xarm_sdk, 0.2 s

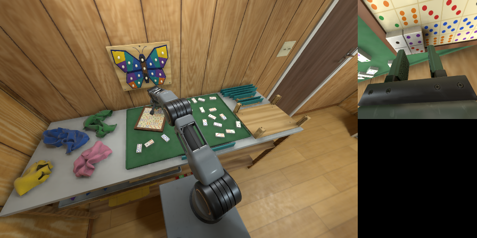R 712 94 62, 29 -12 -95, 39 92 1, 38. Base. Camera 16 144 689, 64 -19 -75, -28 -96 0
arm.set_servo_cartesian([712.3, 94.0, 62.2, 179.6, 18.0, 156.6])
arm.set_gripper_position(340)
base.move(0.0, 0.0, 0.0)

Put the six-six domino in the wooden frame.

arm.set_servo_cartesian([707.0, 76.0, 80.0, 179.6, 18.5, 154.1])
arm.set_gripper_position(376)
